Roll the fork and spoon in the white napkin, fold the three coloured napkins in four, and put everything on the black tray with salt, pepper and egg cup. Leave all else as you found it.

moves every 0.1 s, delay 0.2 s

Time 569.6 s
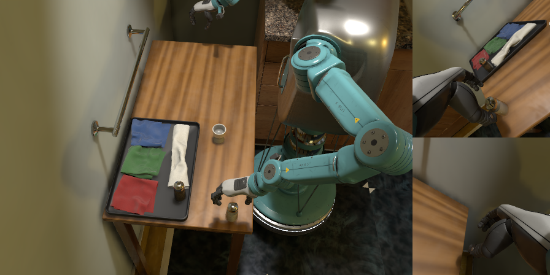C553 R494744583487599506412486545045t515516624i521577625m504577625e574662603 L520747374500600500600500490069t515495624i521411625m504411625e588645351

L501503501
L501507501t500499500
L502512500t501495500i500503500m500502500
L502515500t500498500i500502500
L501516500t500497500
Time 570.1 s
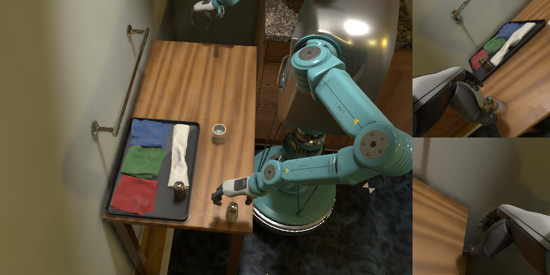C553 R494744583487599506412486545045t515516624i521577625m504577625e574662603 L521749375500600500600500490069t515495624i521411625m504411625e588647351

L501516500t500493500i500504500m500503500
L501516500t500499500i500501500m500501500
L500516500t500495500i500503500m500502500
L500513500t500502500i500501500
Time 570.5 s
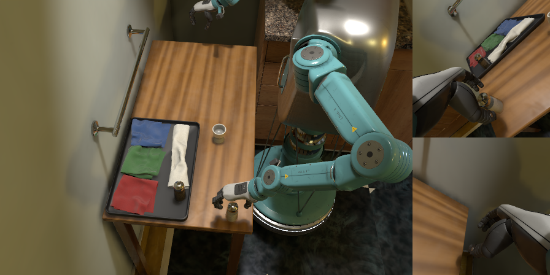C553 R494744583487599506412486545045t515516624i521577625m504577625e574662603 L521756375500600500600500490060t515489624i521415625m504414625e589655350

L500509500
L500505500
hold
hold
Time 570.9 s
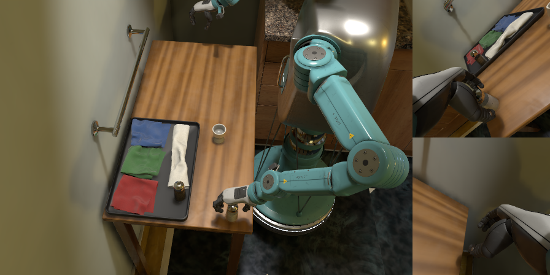C553 R494744583487599506412486545045t515516624i521577625m504577625e574662603 L521761375500600500600500490059t515489624i521416625m504415625e588659350

hold
Lt500494500i500505500m500505500
Lt500489500i500511500m500511500
Lt500488500i500512500m500512500
Lt500489500i500512500m500512500
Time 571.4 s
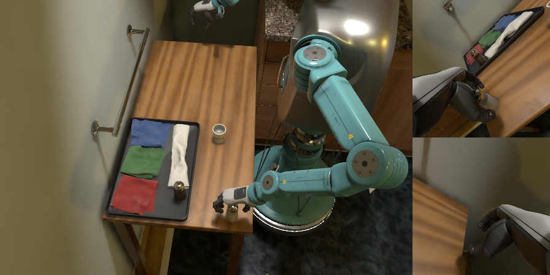C553 R494744583487599507412486545045t515516624i521577625m504577625e574662603 L521761375500600500600500490055t515488624i521418626m504418625e588659350

Lt500490500i500512500m500512500
Lt500491500i500506500m500499500
Lt500500499i500501500m500501500
Lt500494498i500503498m500503498
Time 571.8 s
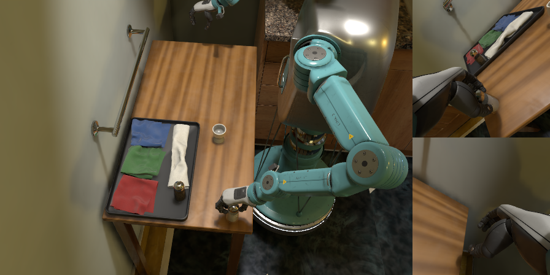C553 R494744583487599506412486545045t515516624i521577625m504577625e574662603 L521761375500600500600500490031t515477625i521433626m504430626e588659350

L500500500t501490497i499508497m500507498
Lm501505499
Lt501489498
Li500506499
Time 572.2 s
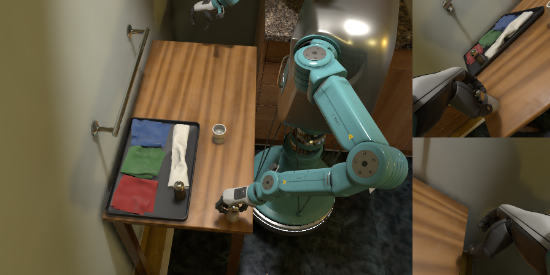C553 R494745583487599507412486545045t515516624i521577625m504577625e574662603 L521761375500600500600500490029t515476624i521433625m504430625e588659350

hold
hold
hold
hold
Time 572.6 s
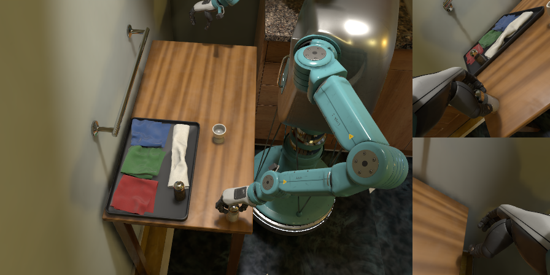C553 R494744583487599507412486545045t515516624i521577625m504577625e574662603 L521761375500600500600500490029t515476624i521433625m504430626e588659350

L500498500
L500495500
L499491500
L498488500
L496485500
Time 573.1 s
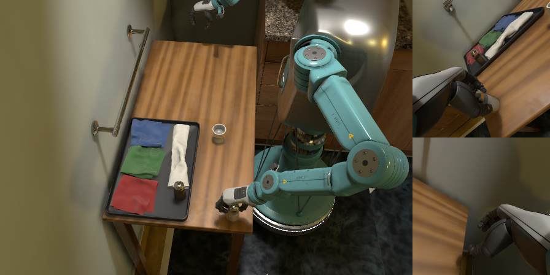C553 R494744583487599507412486545045t515516624i521577625m504577625e574662603 L521760375500600500600500490029t515476624i521433625m504430626e588658350

L492484501t501488497i499507498m500506498
L486485502t501486497i499508498
L481487502t502485497i499509498m500507498
L476490502
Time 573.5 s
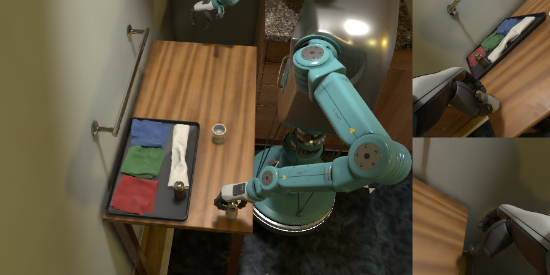C553 R494744583487599507412486545045t515516624i521577625m504577625e574662603 L520754375500600500600500490029t515476624i521433625m504430626e587653350

L472492502
L470494503t501485496
L469496504
L468498504
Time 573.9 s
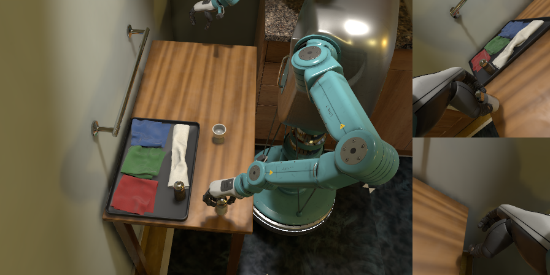C553 R494744583487599507412486545045t515516624i521577625m504577625e574662603 L510750376500600500600500490029t516476624i521434625m504431626e577649348

L468500503
L468500504
L468500504
L470502504
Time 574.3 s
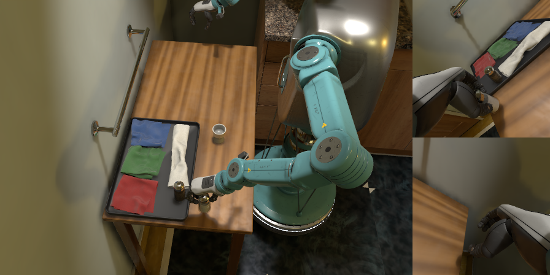C553 R494744583487599507412486545045t515516624i521577625m504577625e574662603 L497749377500600500600500490029t516476624i521433625m504430626e565650348

L473504504
L477505503
L480506502
L485508501
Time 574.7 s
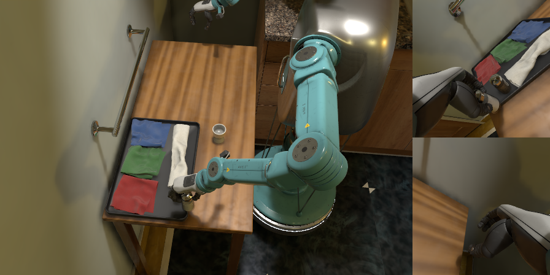C553 R494744583487599507412486545045t515516624i521577625m504577625e574662603 L484750379500600500600500490029t516476624i521433625m504430626e554653349

L490510501
L494510501
L497509501
L499506500
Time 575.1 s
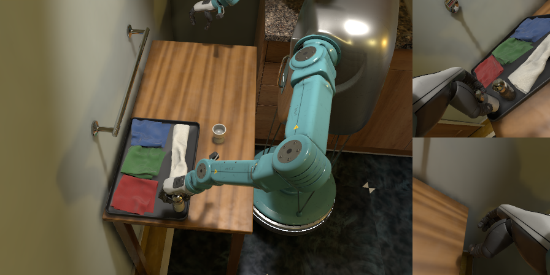C553 R494744583487599507412486545045t515516624i521577625m504577625e574662603 L478754380500600500600500490029t516476624i521433625m504430626e548657350

L500504500
hold
hold
hold
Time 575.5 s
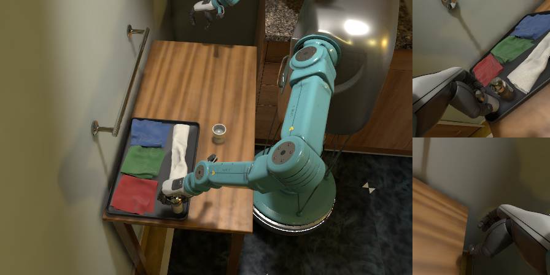C553 R494744583487599507412486545045t515516624i521577625m504577625e574662603 L477757380500600500600500490029t516476624i521433625m504430626e546659350

L500501500t500485496
L500502500
L500503500
L500503500
L500504500
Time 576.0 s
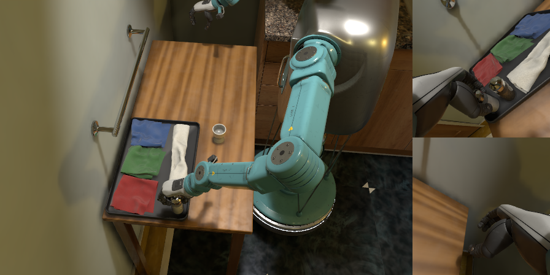C553 R494744583487599507412486545045t515516624i521577625m504577625e574662603 L477758380500600500600500490029t515476624i521434625m504430626e546659350

L500505500
L501505500
L500504501
L500504500
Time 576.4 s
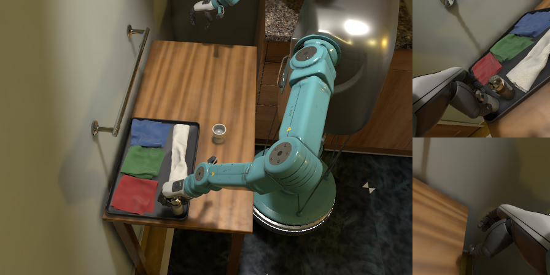C553 R494744583487599507412486545045t515516624i521577625m504577625e574662603 L477759380500600500600500490029t515476624i521434625m504430626e545660351

L500500500
hold
hold
hold
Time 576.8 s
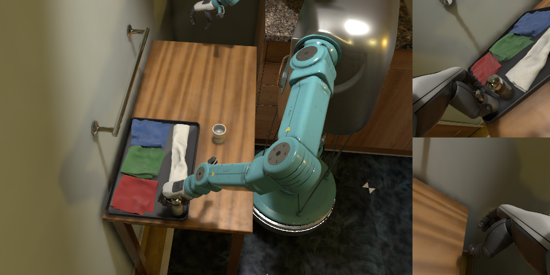C553 R494744583487599506412486545045t515516624i521577625m504577625e574662603 L477760380500600500600500490029t515476624i521434625m504431625e544660351

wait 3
L500501500
hold
L500502500t501489497i500506498m500505498
Lt500496499i500502499m500502499
Lt500501500i500499500m500499500
Lt500501500i500498500m500498500
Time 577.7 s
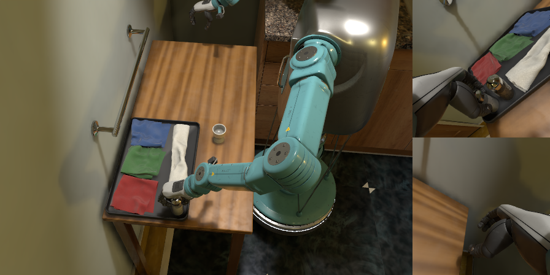C553 R494744583487599506412486545045t515516624i521577625m504577625e574662603 L477760380500600500600500490029t515476624i521434625m504431625e544660351

Lt500501500i500498500m500498500
Lt500502500i500497500m500497500
Lt500503500i500497500m500497500
Lt500505500i500493500m500496500
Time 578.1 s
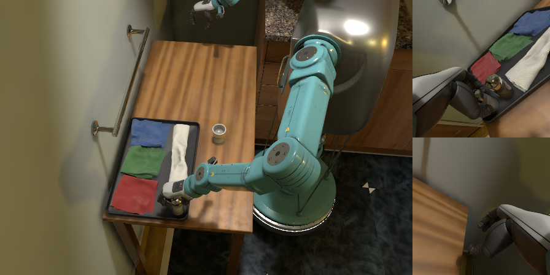C553 R494745583487599506412486545045t515516624i521577625m504577625e574662603 L477760380500600500600500490033t515478624i521432625m504428625e544660351

Lt500503500
hold
Lt500502500i500497500m500498500
Lt500503500i500497500m500497500
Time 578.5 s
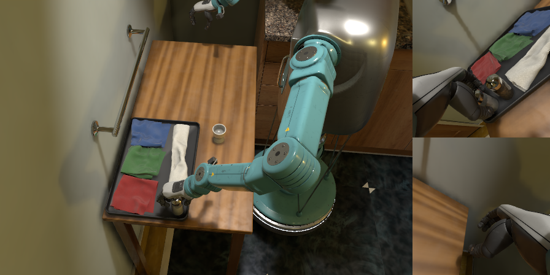C553 R494744583487599506412486545045t515516624i521577625m504577625e574662603 L477760380500600500600500490042t515482624i521425625m504424625e544660351

Li500497500
hold
Lt501502500i500498500m500498500
Lt501503500i500497500m500497500
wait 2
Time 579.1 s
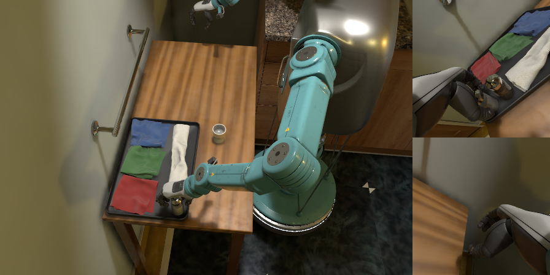C553 R494744583487599507412486545045t515516624i521577625m504577625e574662603 L477760380500600500600500490049t515485624i521421625m504421625e544660351

hold
hold
L500497500
L500492500t500501500i500499500m500499500
L500487500
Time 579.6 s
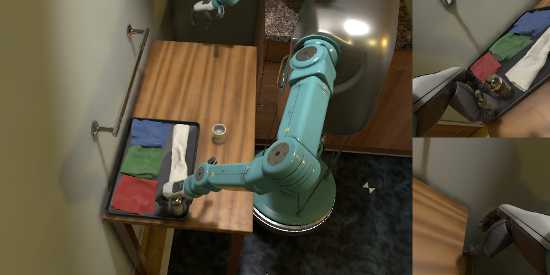C553 R494744583487599507412486545045t515516624i521577625m504577625e574662603 L477760380500600500600500490054t515487624i521419625m504419625e544660351

L500482500t500502500i500498500m500498500
L500479500
L500478500t500502500i500498500
L500478500
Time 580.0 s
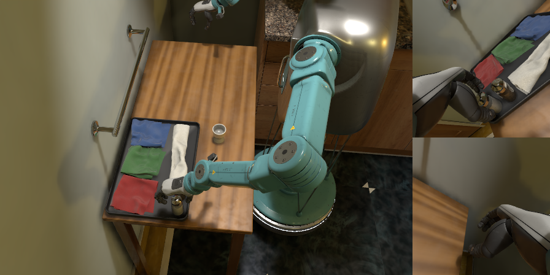C553 R494744583487599507412486545045t515516624i521577625m504577625e574662603 L477754380500600500600500490056t515489624i521417625m504417625e547658350

L500478502t500502500i500498500m501498500
L502482508500501500500
L504486514500503500500t500502500m500498500
L507491523500505500500t500503500i500498500m500497500
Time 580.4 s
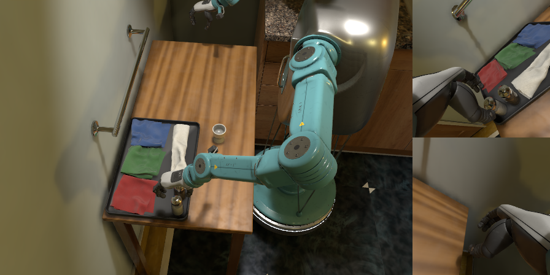C553 R494744583487599507412486545045t515516624i521577625m504577625e574662603 L477745380500600500600500490060t515490624i521416625m504416625e551653349

L508494528500507500500t500502500m500498500
L508495532500508500500t500504500i500496500m500497500
L509496533500508500500t500502500i500498500m500499500
L509496533501508500500t500504500i500496500m500496500
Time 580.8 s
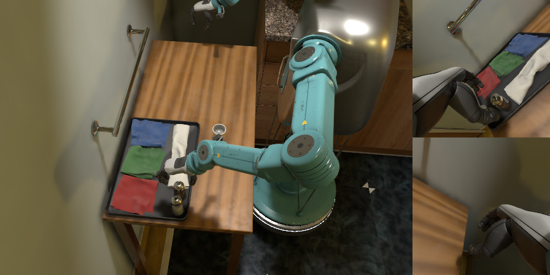C553 R494744583487599507412486545045t515516624i521577625m504577625e574662603 L480741390500600500598500482064t515493624i521414625m504413625e552652349

L510496532501508500500t500502500i500499500m500498500
L511498531500510500500t500503500i500497500m500497500
L512501531500511499500
L513502531500513499500t500502500m500498500
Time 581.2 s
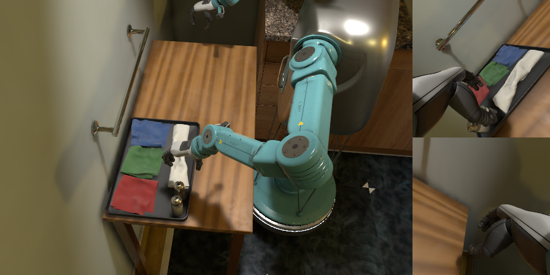C553 R494744583487599507412486545045t515516624i521577625m504577625e574662603 L484740404499600500596501471071t515496624i521410625m504410625e549653350

L514503531500515500500i500499500
L514503531500515500500
L514504531501515500500t500501500i500499500m500499500
L514504530500515500500
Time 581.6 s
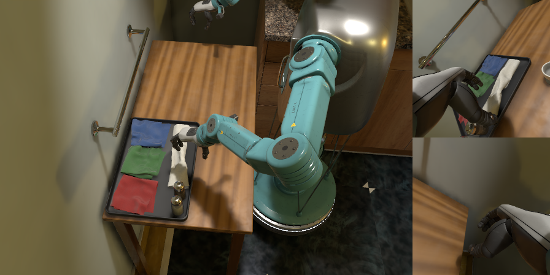C553 R494744583487599507412486545045t515516624i521577625m504577625e574662603 L490741417500600500588500452075t515498624i522408625m504408625e545656351

L514503530500515500500t500501500m500499500
L514503531500515500500
L514504530501515500500
L514505528500515500500
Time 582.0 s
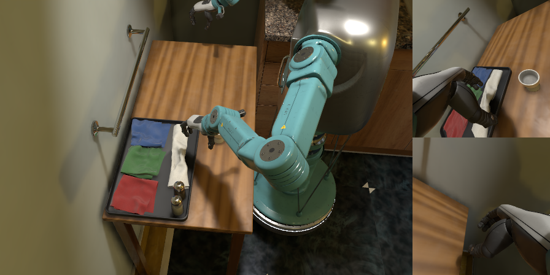C553 R494744583487599507412486545045t515516624i521577625m504577625e574662603 L495742430500600500576500435076t515499624i522408625m504407625e540661353

L515506525500514500500
L516507521500513500500
L516508518500513499500
L516509517500513499500
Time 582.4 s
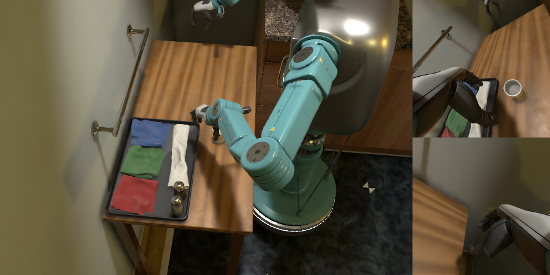C553 R494744583487599507412486545045t515516624i521577625m504577625e574662603 L502744441499600500560500420077t515499624i522408625m504407625e533667356

L516509516501513500500
L516509515501512500500e490508508
L515508514500511500500
L510506511500509500500
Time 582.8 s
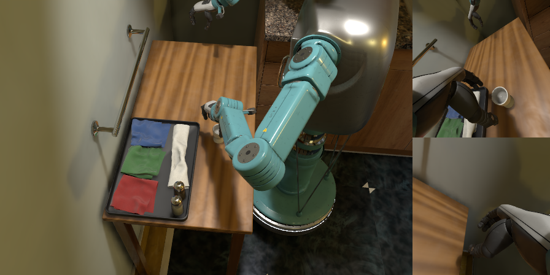C553 R494745583487599507412486545045t515516624i521577625m504577625e574662603 L508748448500600500544500410077t515499624i522408625m504407625e529672359

L507504507500506500500
L503502504500503500500
hold
L500500500
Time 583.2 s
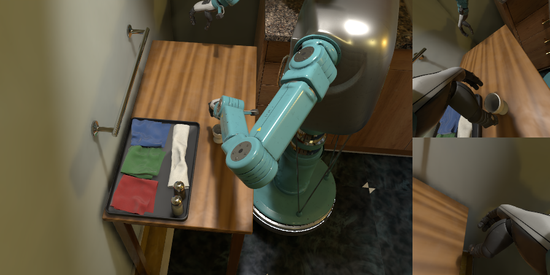C553 R494744583487599507412486545045t515516624i521577625m504577625e574662603 L513750452500600500534500406077t515499624i522408625m504407625e526675362

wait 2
L500503500
L500507500t500499500i500501500m500501500
L501510500
L501512500t500498500i500502500m500502500
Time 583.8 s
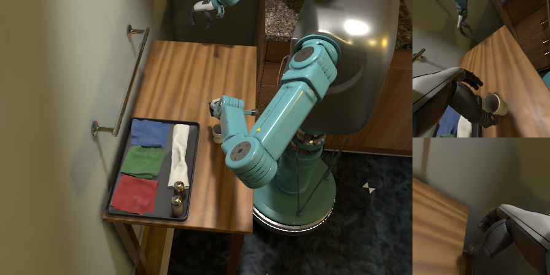C553 R494744583487599506412486545045t515516624i521577625m504577625e574662603 L513751452500600500534500406077t515499624i522408625m504407625e526675362

L501514500t500495500i499503500
L500514499t500497500m500503500
L500514499t500496500i500503500m500501500
L500513500t500499500i500501500m500502500
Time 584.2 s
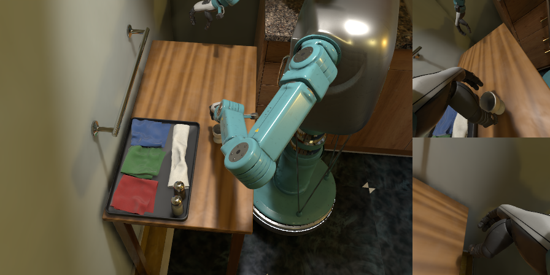C553 R494744583487599506412486545045t515516624i521577625m504577625e574662603 L513756452500600500534500406073t515497624i521410625m504409625e525678363

L500511501
L500508500
L500504500
hold
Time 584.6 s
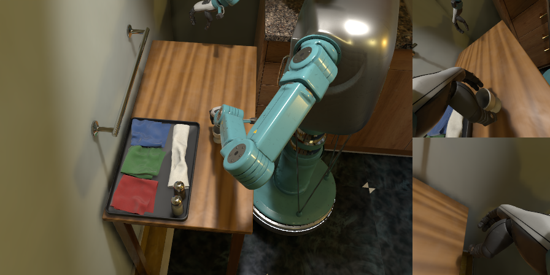C553 R494744583487599506412486545045t515516624i521577625m504577625e574662603 L513761452500600500534500406068t515494624i521412625m504411625e525681364

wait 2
Lt500494500i500506500m500506500
Lt500488500i500512500m500511500
Lt500488500i500512500m500512500
Lt500489500i500512500m500512500
